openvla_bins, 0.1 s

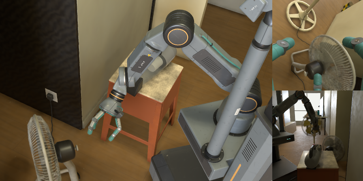R -151 168 1380, -45 89 8, -89 -45 -2, 98, tips 0 -55 147, 50 29 147, -50 29 147. Camera 1768, 9 -68 -72

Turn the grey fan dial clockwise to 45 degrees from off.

125 131 139 116 134 136 158 128 130 128 128 128 128 131 126 128
